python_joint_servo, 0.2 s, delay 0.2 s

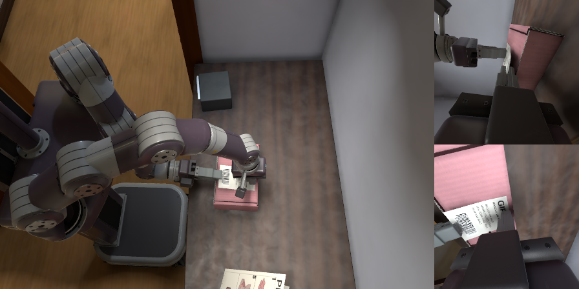R joints -22 59 10 76 -6 29 -61, 535 -11 77, 12 -1 -99, 99 -3 12, 0. L joints -51 51 66 74 49 -87 -82, 428 -2 79, 98 -3 -17, -17 1 -98, 5. Torso joints 820. Base. Camera 507 -382 1119, -8 42 -90, 100 5 -6
right.servo_j([-0.381, 1.029, 0.174, 1.323, -0.105, 0.505, -1.071])
right.gripper.move(0.000)
left.servo_j([-0.895, 0.892, 1.144, 1.286, 0.847, -1.516, -1.434])
left.gripper.move(0.005)
torso.move(0.820)
base.move(0.000, 0.000, 0.000)

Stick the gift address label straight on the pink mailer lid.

right.servo_j([-0.380, 1.044, 0.175, 1.312, -0.104, 0.500, -1.074])
left.servo_j([-0.886, 0.842, 1.146, 1.330, 0.832, -1.482, -1.431])
left.gripper.move(0.012)
